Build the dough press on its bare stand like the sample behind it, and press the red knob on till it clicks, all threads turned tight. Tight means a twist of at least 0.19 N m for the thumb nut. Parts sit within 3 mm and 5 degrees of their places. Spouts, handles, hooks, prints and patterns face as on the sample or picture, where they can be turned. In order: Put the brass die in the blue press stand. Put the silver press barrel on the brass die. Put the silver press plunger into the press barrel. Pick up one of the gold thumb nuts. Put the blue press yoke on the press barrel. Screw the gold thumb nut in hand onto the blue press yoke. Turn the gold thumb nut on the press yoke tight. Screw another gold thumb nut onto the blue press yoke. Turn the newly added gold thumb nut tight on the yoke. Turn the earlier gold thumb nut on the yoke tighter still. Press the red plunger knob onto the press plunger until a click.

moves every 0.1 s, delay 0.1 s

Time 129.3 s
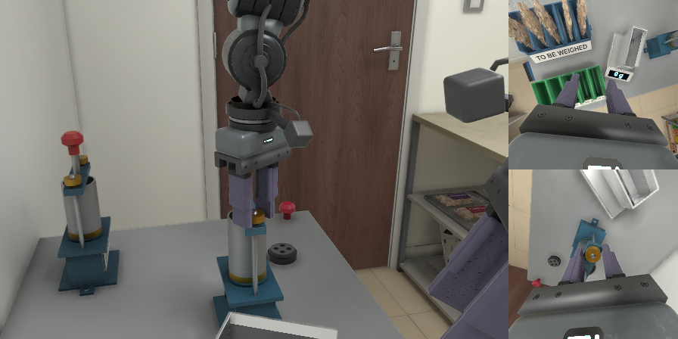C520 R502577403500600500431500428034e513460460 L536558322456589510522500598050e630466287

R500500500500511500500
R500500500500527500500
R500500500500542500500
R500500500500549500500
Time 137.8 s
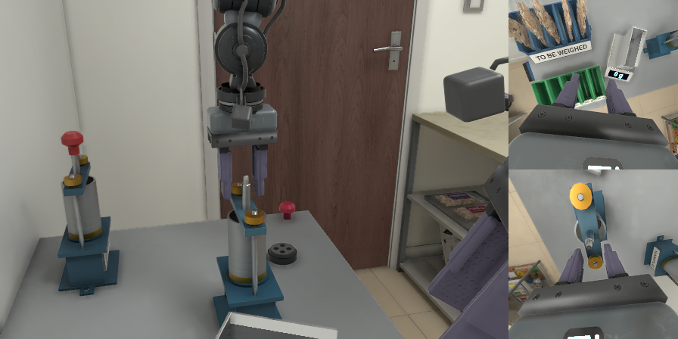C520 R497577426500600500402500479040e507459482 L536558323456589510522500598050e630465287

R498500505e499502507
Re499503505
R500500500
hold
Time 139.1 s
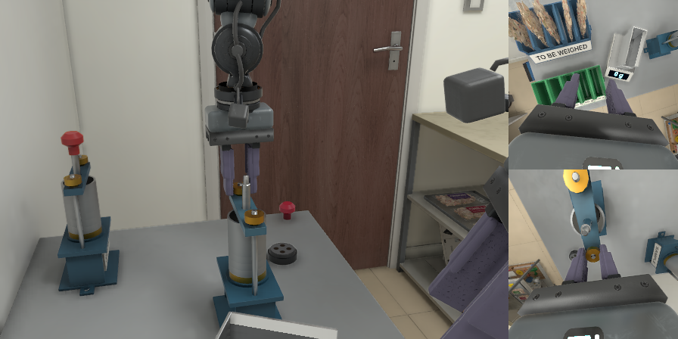C520 R497577428500600500402500481026e507460485 L536558323456589510522500598050e630466287

R500500500500544500500
R500500500500553500500
R500500500500554500500
R500500500500555500500e500513506
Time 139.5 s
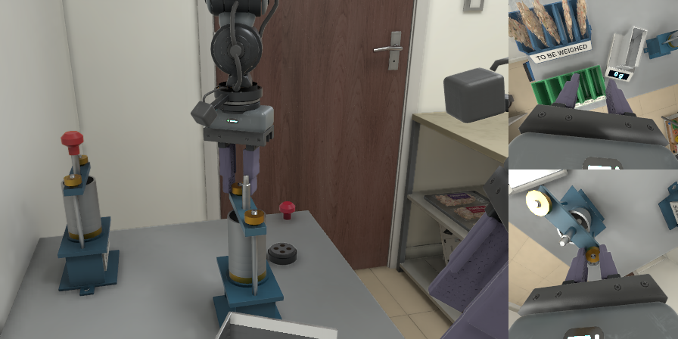C520 R497577428500600500414500552025e507467489 L536558322456589510522500598050e630466287

R500500500500555500500
R500500500500555500500
R500500500500555500500
R500500500500556500500
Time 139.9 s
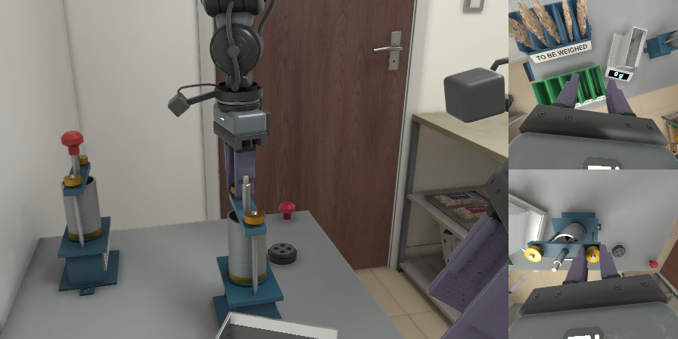C520 R497577428500600500480500598025e507473492 L536558323456589510522500598050e630465287

R500500500500556500500
R500500500500556500500e502511505
R500500500500555500500
R500500500500550500500
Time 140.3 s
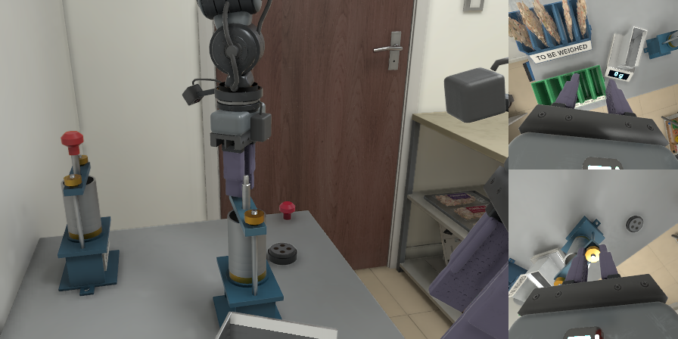C520 R497577428500600500557500582026e508479494 L536558322456589510522500598050e630465287

R500500500500543500500
R500500500500535500500e500499501
R500500500500530500500e499494500
R500500500500527500500
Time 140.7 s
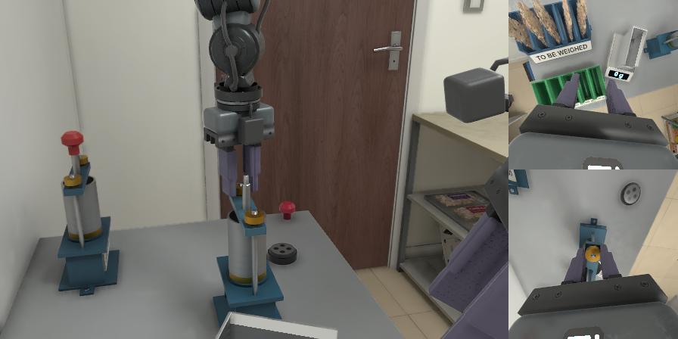C520 R497577428500600500589500546027e509480494 L536558322456589510522500598050e630466287

R500500500500524500500
R500500500500514500500
hold
hold
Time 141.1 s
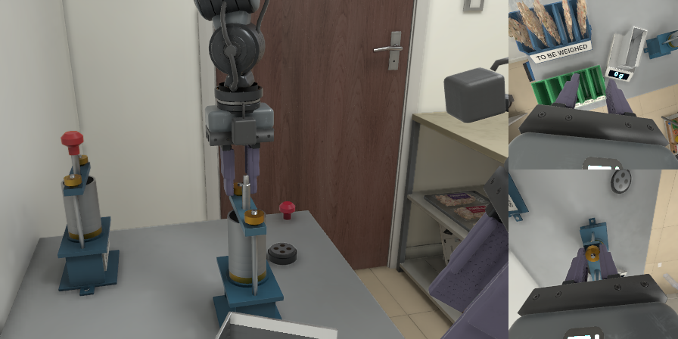C520 R497577428500600500598500522025e509481494 L536558322456589510522500598050e630466287

R500500501500503500527
hold
hold
hold
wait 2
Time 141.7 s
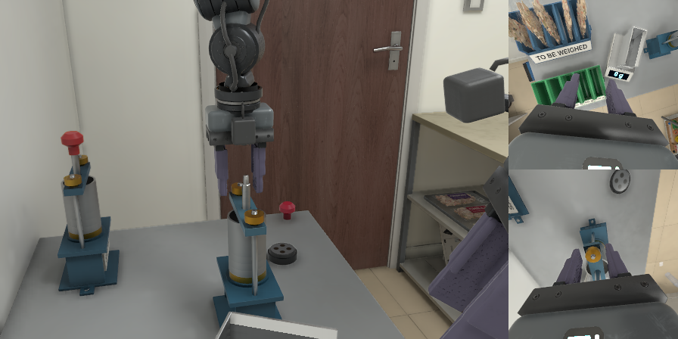C520 R497577428500600500598500519052e509481495 L536558323456589510522500598050e630465287

hold
R500498499e499495499
R500494500e498490500
R500487502e497482502
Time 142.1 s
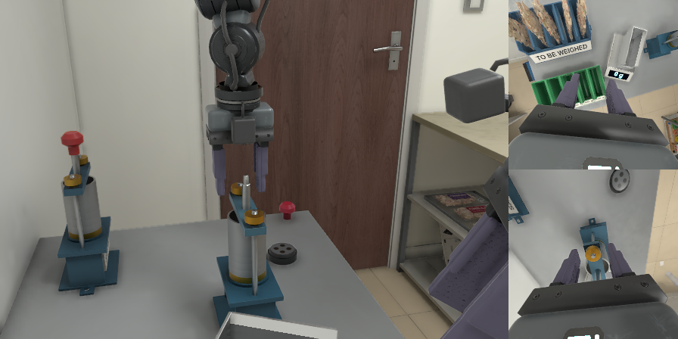C520 R497575428500600500598500519052e508479494 L536558322456589510522500598050e630466287

R502480507500499500500e496475504
R505480517500494500500e498473516
R509485528500488500500e500480526
R512495538500484499500
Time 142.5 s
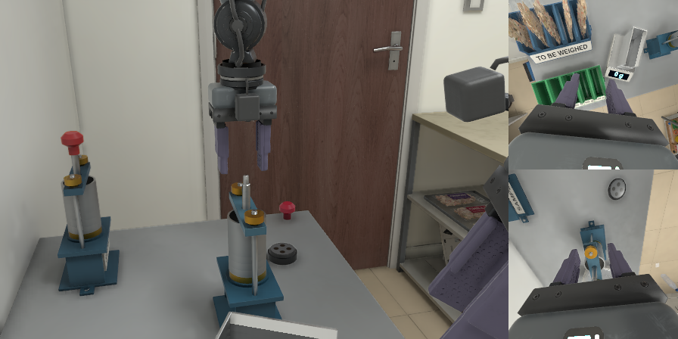C520 R499568435499600500596501528052e508469501 L536558322456589510522500598050e630466287

R514505544500482499500
R513514544500481500500
R513522543500481500500
R514527541500482500500
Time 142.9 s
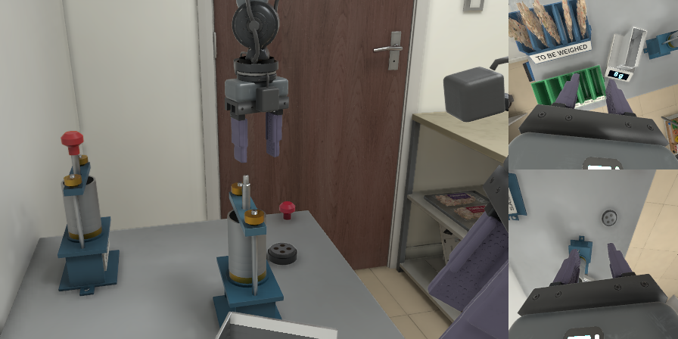C520 R504572452500600500586500551052e511469515 L536558323456589510522500598050e630466287

R513530540500482500500
R512530539500481500500
R512530540500481500500
R512530540500481500500
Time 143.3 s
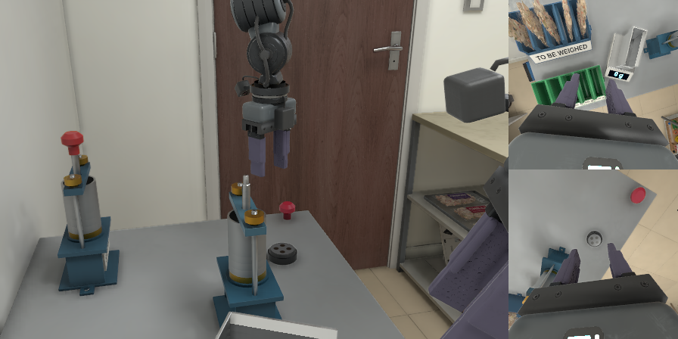C520 R510585470500600500568500574052e517474530 L536558322456589510522500598050e630466287

R513530540500482500500
R512530539500482500500
R512530539500481500500e522512525
R511528538500482501500e524514524
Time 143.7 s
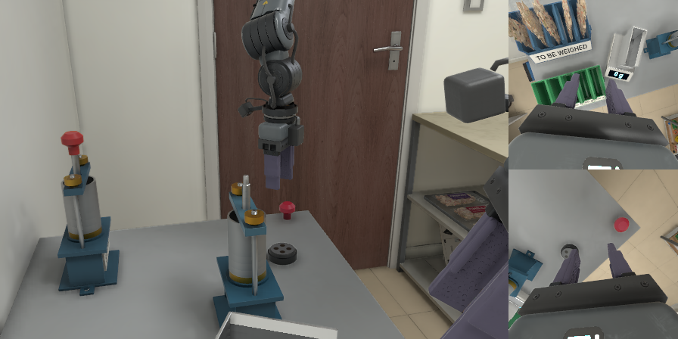C520 R516599488500600500544500590052e525478541 L536558322456589510522500598050e630466287

R511526534500484501500e523514521
R509521527500487500500e519512516
R506515521500490500500e513506511
R503509512500494500500
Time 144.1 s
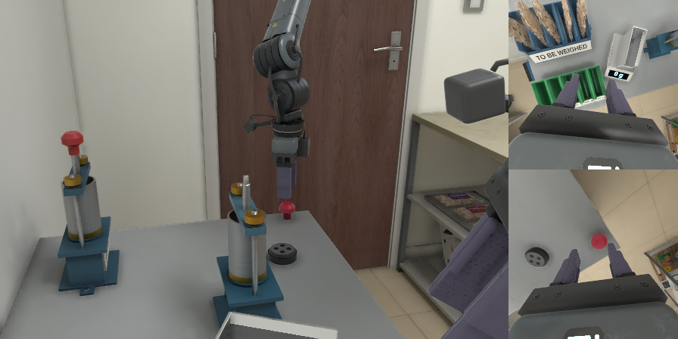C520 R520609502500600500523500597052e534484550 L537558323456589510522500598050e630466287

R501504505500497500500
R500501501
hold
hold
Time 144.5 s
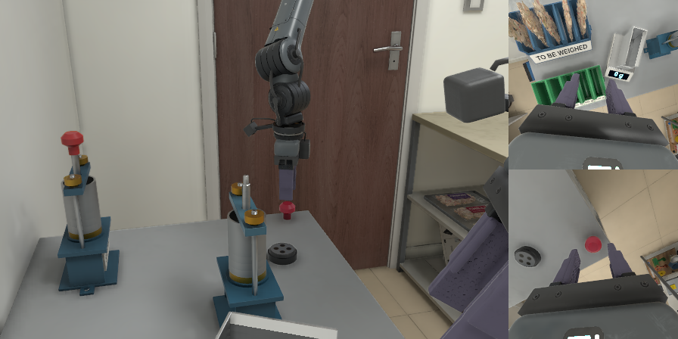C520 R521611504500600500518500598052e536485552 L536558322456589510522500598050e630466287

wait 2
R500502500
R500505500
R501512500
R500518500
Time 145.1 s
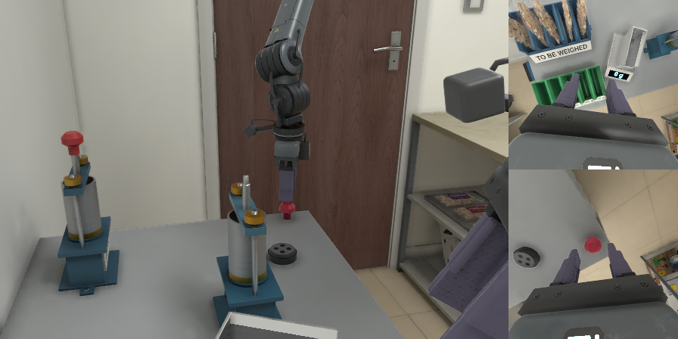C520 R521612504500600500518500598052e536485551 L536558323456589510522500598050e630466287

R500520499
R500518499
R500513500
R499507501
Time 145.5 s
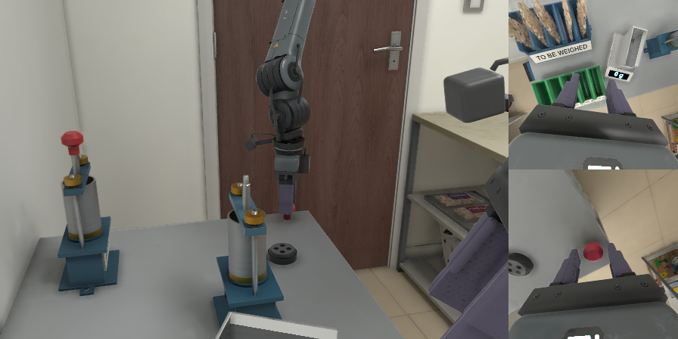C520 R521620504500600500518500598052e534490548 L536558322456589510522500598050e630466287

R500503501
hold
hold
hold
